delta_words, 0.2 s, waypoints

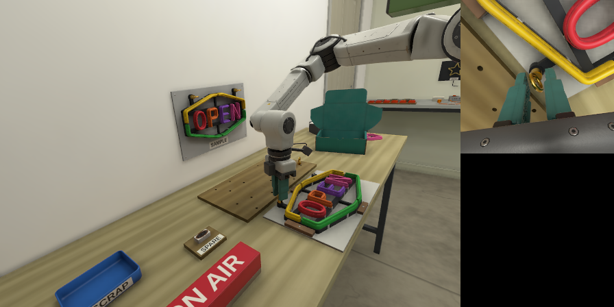R 126 356 593, 0 100 0, 36 0 -93, 22. Base. Camera 396, -3 33 94, 100 9 0

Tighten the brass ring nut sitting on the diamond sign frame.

R up 1 tipaway 0 close 22
